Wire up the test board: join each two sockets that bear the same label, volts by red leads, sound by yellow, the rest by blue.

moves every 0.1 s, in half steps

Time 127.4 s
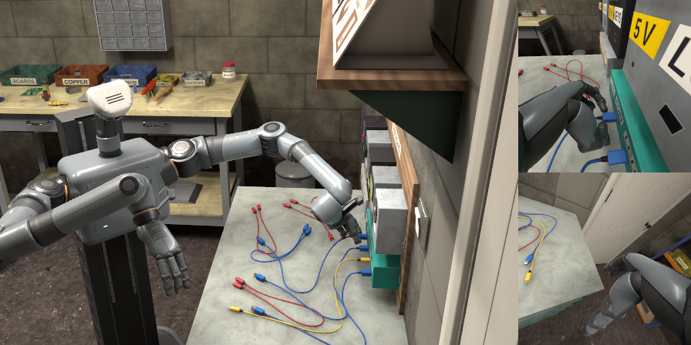C527 R444706512500600500559500419096t517487622i529606623m506607625r482607621e348678498 L572734592559581494507487401007t513470607i525438610m506455564r486458556e509675644

L484506503502504494500t503500500i500499499m500501506r500501505
L486506501500504494500t504500500m500501507r500502506
L484506501500504494500m500500507r500501506
L486506501502502494500m500500505r500501505
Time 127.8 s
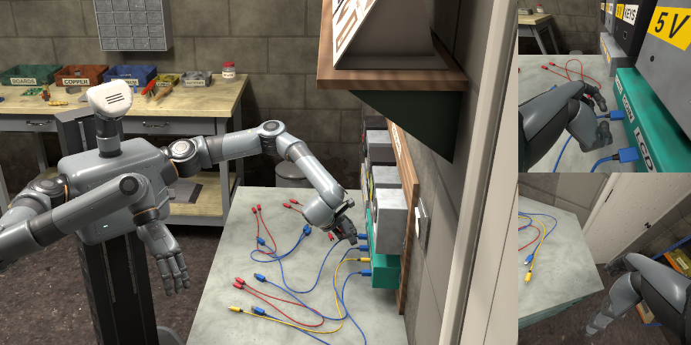C527 R444706512500600500559500419096t517487622i529606623m506607625r482607621e348678498 L569736592562578493504488401007t516470607i525437609m506456573r487460564e508674646

L492504499
Lr500500502
L498500500m500500501
hold
Lt501498500i500503500
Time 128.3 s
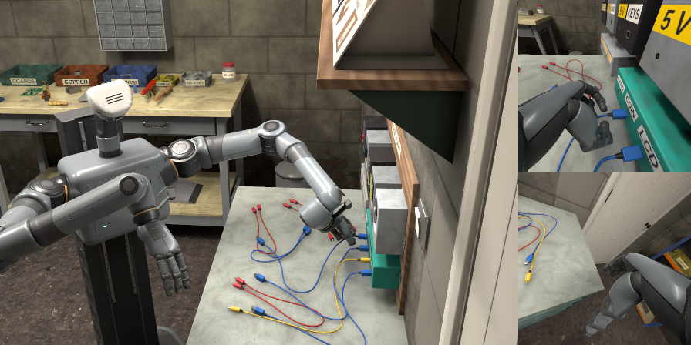C527 R444706512500600500559500419096t517487622i529606623m506607625r482607621e348678498 L568736592563578493504489401007t517470607i525437609m506456575r487460566e508674646

Lt501496500i500505500
hold
Lt500497500i500505500
Li500505500
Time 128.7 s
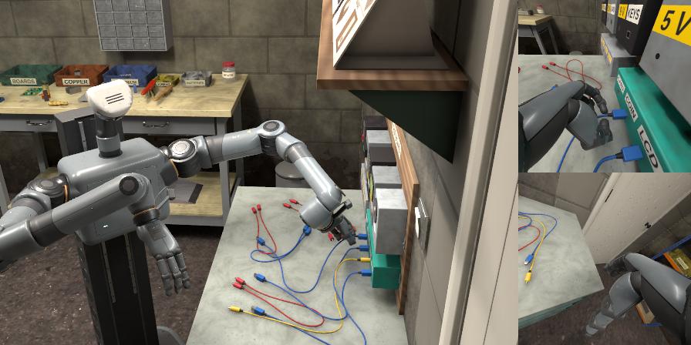C527 R444706512500600500559500419096t517487622i529606623m506607625r482607621e348678498 L568736592563578493504488401001t518467607i525442609m506456575r487460566e508674646

Lt500498500i500505500
Lt500497500i500505500
Lt500496500i500505499
Lt500496500i500505499
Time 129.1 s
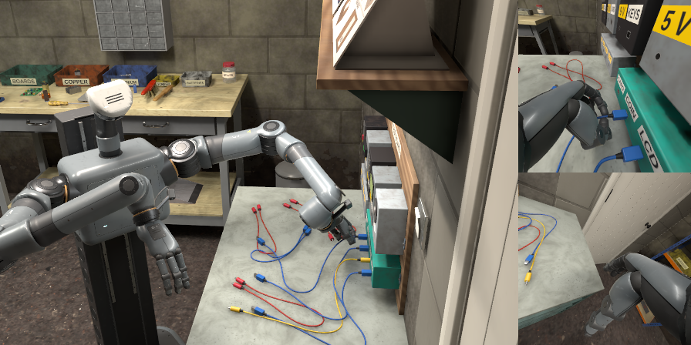C527 R444706512500600500559500419096t517487622i529606623m506607625r482607621e348678498 L568736592563578493504488401000t518464608i524447609m506456575r487460566e508674647

Lt500496500i500503499
Lt500496498i500505497
L502500500t501490494i499511492m500500497r500500498
Li499511493r500500497
Lm500500497
Lt501491496m500500497r500500497
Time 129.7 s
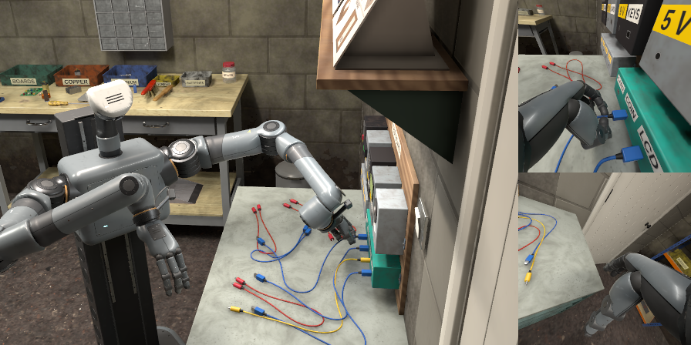C527 R444706512500600500559500419096t517487622i529606623m506607625r482607621e348678498 L568736592563578493504488401000t518463607i524448609m506456572r487460564e508674647

L502498500t501489495i499512493m500500497r500500497
L504500498t501491496i499510494m500500497
L508500499t501490495m500500497r500500497
L510500499t501488494i499512492m500500497
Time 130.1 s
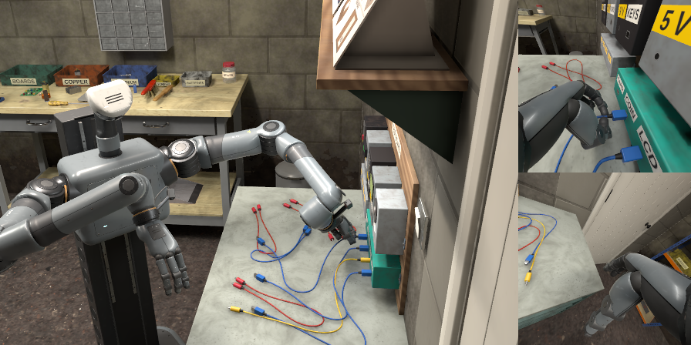C527 R444706512500600500559500419096t517487622i529606623m506607625r482607621e348678498 L569736592563578494504489401000t518463607i524448609m506456568r487460560e508675646

L514502497t502486493i499514491m500500497r500499497
L516502497t502484492i499516490m500500497
L518502497t503482491i499517489
L522502498t503481490i499518487m500499498r500499499
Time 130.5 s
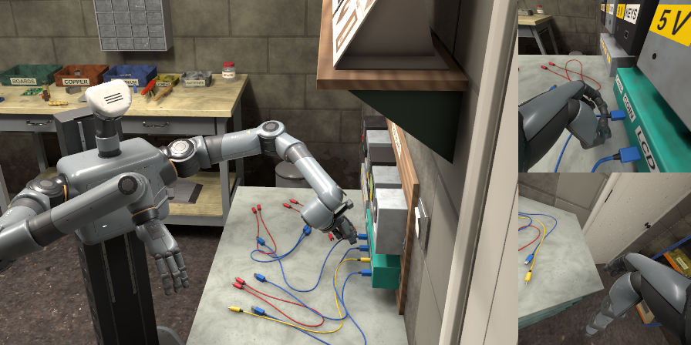C527 R443705512500600500559500419096t517487622i529606623m506607625r482607621e348678498 L569736592563578494504489401000t517462606i524449608m506456564r487459558e508675646

hold
Lr500499499
Lr500499499
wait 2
L520500497
L522500496
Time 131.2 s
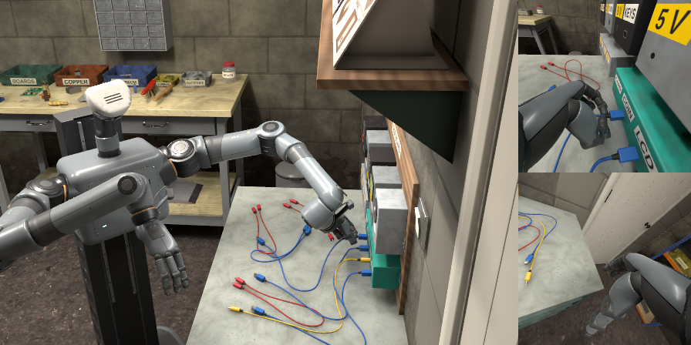C527 R443705512500600500559500419096t517487622i529606623m506607625r482607621e348678498 L570736592563577494504489401000t517462605i524449607m506455563r486457556e508675645

L524500496
hold
Li499518489
hold
hold
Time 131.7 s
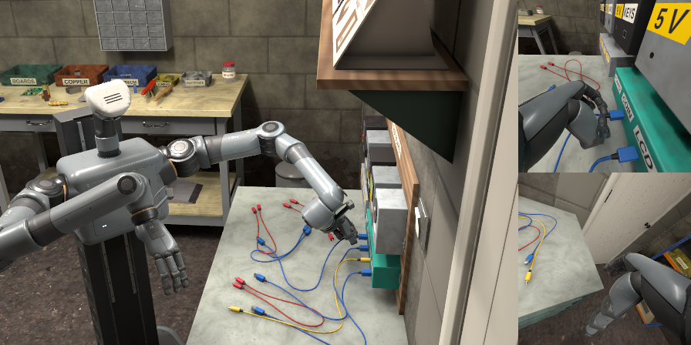C527 R443705512500600500559500419096t517487622i529606623m506607625r482607621e348678498 L570736592563577494504489401000t517461605i524449607m506455563r486457556e508675645

L525494494e501492490
L525490490
L527490490
L529494494
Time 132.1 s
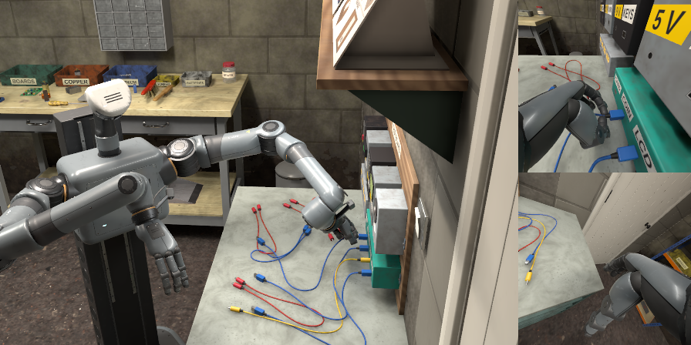C527 R443705513500600500559500420096t517487622i529606623m506607625r482607621e348677498 L570736592562578494504489401000t516461605i524448608m506455563r486457556e509674644

L530498496
L530502498
L530504498
L530508500
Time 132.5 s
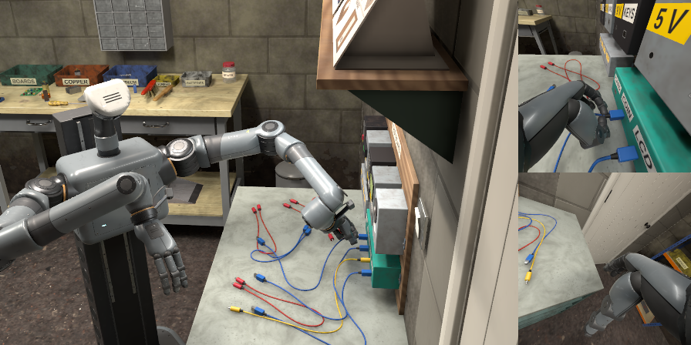C527 R443705512500600500559500419096t517487622i529606623m506607625r482607621e348677498 L570736592563577494504489401000t516461605i524449607m506455563r486457556e509674644

L528510500
L526508500
L526502496
L527496494
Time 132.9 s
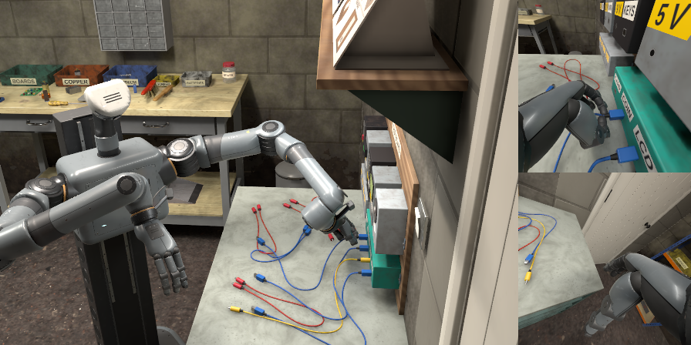C527 R443705512500600500559500419096t517487622i529606623m506607625r482607621e348677498 L570737592563577494504489401000t516460605i524449607m506455563r486457556e509675645

L527494492
hold
hold
hold
L525488490
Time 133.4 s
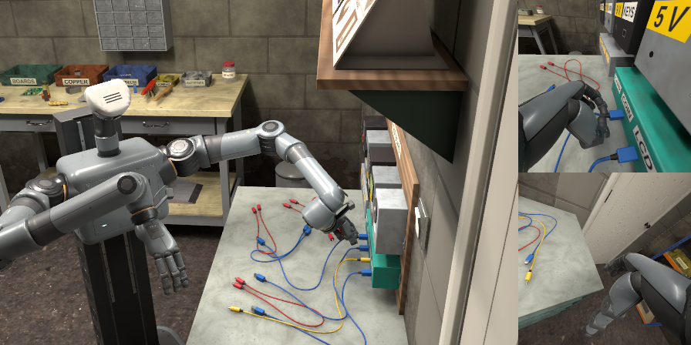C527 R443705512500600500559500419096t517487622i529606623m506607625r482607621e348677498 L570737592563578494504489401000t516460605i524449607m506455563r486457556e509675645

L523482488
L525486488
L529490490i499519487
L529494494
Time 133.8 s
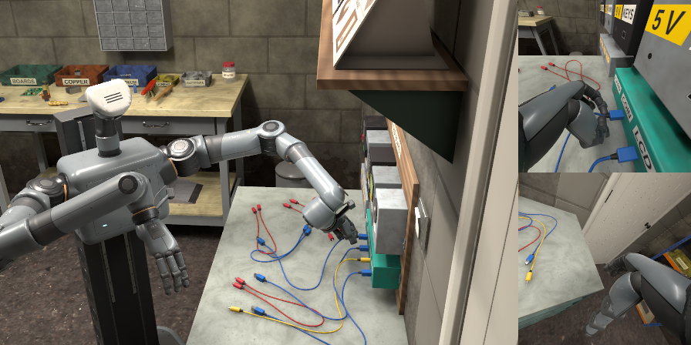C527 R443705513500600500559500420096t517487622i529606623m506607625r482607621e348677498 L570736592562578494504489401000t516460605i524448608m506455563r486457556e509674644

L529498494
R506504496 L528502496
L528506498
L528508500
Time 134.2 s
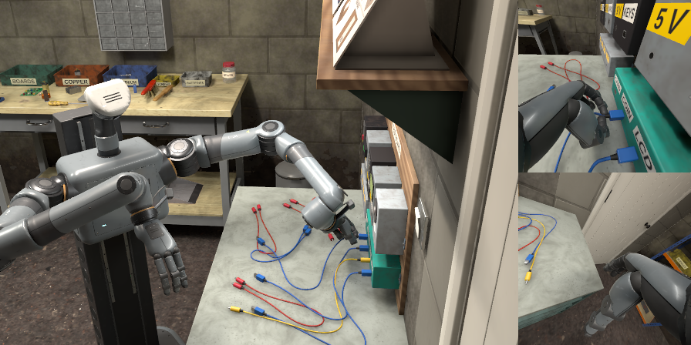C527 R443705512500600500559500419096t517487622i529606623m506607625r482607621e348677498 L570736592563577494504489401000t516460605i524449607m506455563r486457556e509674645

L526508498
L527502494
L527494492
L527492490t504484493
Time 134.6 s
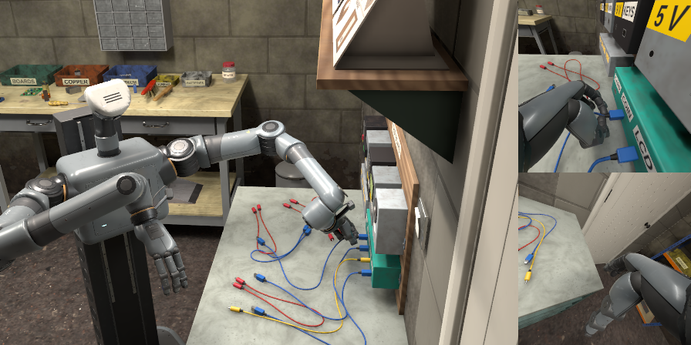C527 R443705512500600500559500419096t517487622i529606623m506607625r482607621e348678498 L570737592563578494504489401000t516460604i524449607m506455563r486457556e509675645

R508502499
hold
hold
L518496495
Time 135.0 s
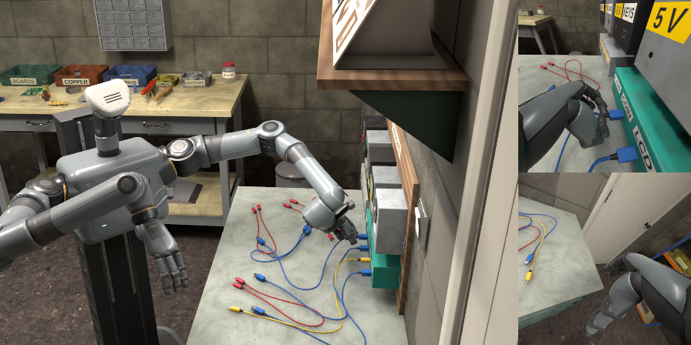C527 R443705513500600500559500419096t517487622i529606623m506607625r482607621e348677498 L570736592563578494504489401000t516460605i524448607m506455563r486457556e509675644

L510496495
L502496496t505484492
L496496496
L496498496
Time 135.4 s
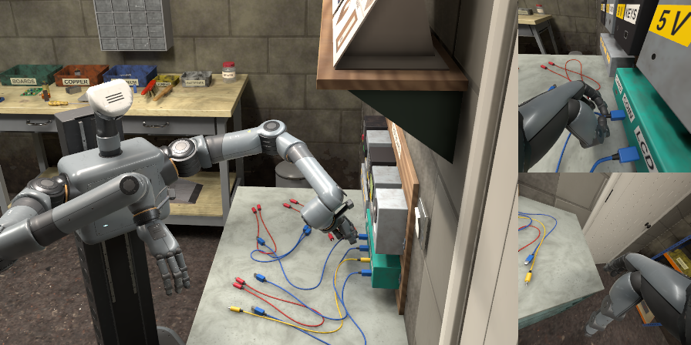C527 R444706512500600500559500419096t517487622i529606623m506607625r482607621e348677498 L569736592563577494504488401000t516460606i524449608m506455563r486457556e508674646

Lt504484491
hold
hold
L494498496
L490498495
